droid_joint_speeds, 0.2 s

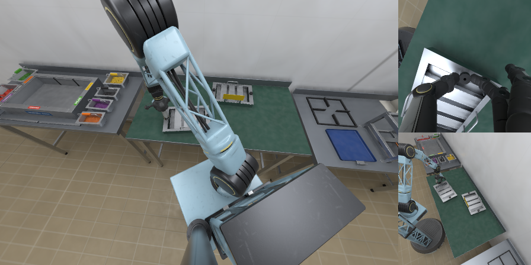R joints -24 36 -14 113 16 32 -3, 647 130 74, 0 0 -100, 100 3 0, 21, tips 0 -23 175, 30 97 175, 0 22 178, -30 97 175. Torso joints 551. Base. Camera 0 174 837, 46 -23 -86, -44 -90 0

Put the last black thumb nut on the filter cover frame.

[0.01, -0.01, 0.00, 0.03, 0.00, -0.02, -0.01, 0.96, 0.000, 0.000, 0.000, 0.000, 0.000, 0.000, 0.000, 0.000, 0.000, 0.000, 0.000, 0.000, 0.000, 0.000, 0.000, 0.00]
